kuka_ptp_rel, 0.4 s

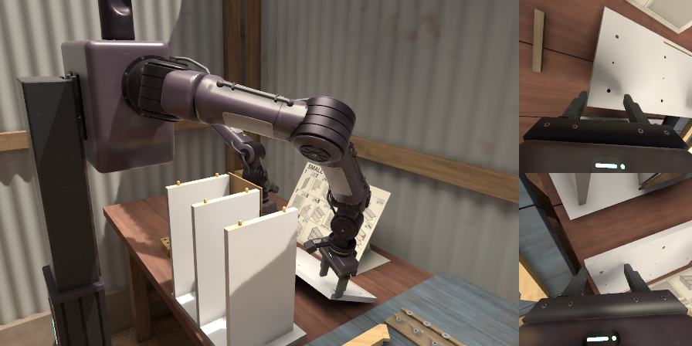R joints 77 56 -120 84 -39 7 -49, 464 -312 113, 6 24 -97, 21 95 25, 68. L joints 76 14 -120 78 -41 -4 -14, 469 -6 113, 6 -24 -97, 19 -95 25, 67. Torso joints 872. Base. Camera -202 -932 711, 54 78 -31, 82 -57 1

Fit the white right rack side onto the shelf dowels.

R: PTP_REL {A1 7.95, A2 3.93, A3 3.06, A4 3.50, A5 -8.03, A6 4.15, A7 0.27}
R: GRIP(65.5)
L: PTP_REL {A1 8.09, A2 4.23, A3 2.55, A4 5.74, A5 -2.77, A6 4.71, A7 2.28}
L: GRIP(64.9)
SET_torso({t1 -1.7})
